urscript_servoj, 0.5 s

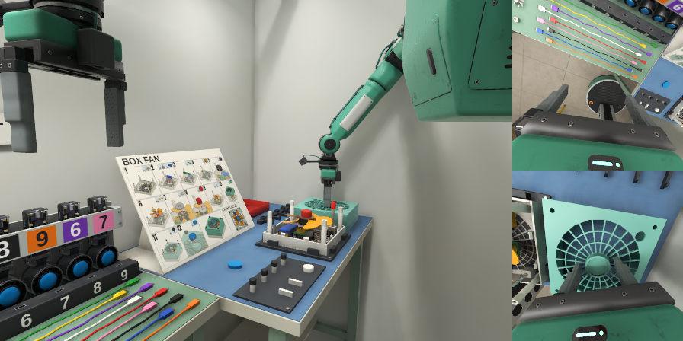R joints 0 96 -52 101 86 -38 3, 310 -628 78, -1 0 -100, 13 -99 0, 62. L joints 67 48 -64 113 79 -103 61, 529 228 322, 0 0 -100, 0 -100 0, 110. Torso joints 792. Base. Camera 228 511 336, 29 -95 -13, -96 -30 1
servoj([-0.0058, 1.6823, -0.9023, 1.7706, 1.4993, -0.6627, 0.0520]) # right
rq_move(110) # right
servoj([1.1707, 0.8358, -1.1243, 1.9790, 1.3785, -1.8018, 1.0609]) # left
rq_move(0) # left
set_torso([0.792])
set_base([0.000, 0.000, 0.0000])

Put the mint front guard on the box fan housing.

servoj([-0.0063, 1.6848, -0.9047, 1.7703, 1.5009, -0.6549, 0.0506]) # right
rq_move(173) # right
set_base([0.000, 0.000, 0.0004])
